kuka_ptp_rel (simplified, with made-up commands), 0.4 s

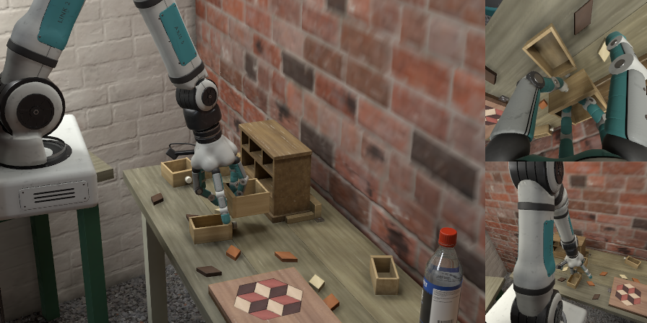R joints -11 20 137 -18 10 27, 462 63 827, 23 -1 -97, 97 2 23, 25, tips 0 -21 145, 90 -29 145, 12 17 145, -12 17 145, -95 -31 143. Torso joints 647. Base. Camera 19 -1410 1579, 29 87 -40, 95 -31 0

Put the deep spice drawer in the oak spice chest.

PTP_REL {A1 -14.86, A2 1.20, A3 -3.39, A4 -0.78, A5 3.29, A6 12.90}
GRIP(10.5)
SET_ring({ring_x -1.0, ring_y -0.4, ring_z -0.2})
SET_little({little_x 1.7, little_y 0.3, little_z 0.2})
